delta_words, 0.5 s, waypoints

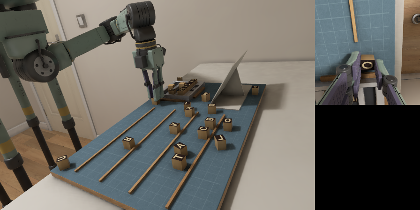R -49 239 664, 0 100 0, -80 0 60, 21. Base. Camera 295, -6 39 92, 99 16 0

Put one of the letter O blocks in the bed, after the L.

R right 3 up 23 away 1 tipaway 0 close 10
